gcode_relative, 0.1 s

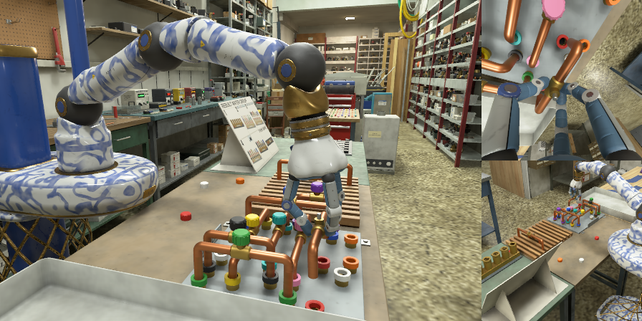R 715 -201 101, 21 -1 -98, 98 -4 21, 11, tips 0 -30 146, 4 2 146, -6 2 145. Base. Camera 738 -719 338, -30 92 -24, 95 31 -1

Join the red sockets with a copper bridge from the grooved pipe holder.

G91 G1 X0.6 Y-2.3 Z-6.2 A-0.1 B-0.1 C0.6 S19.9
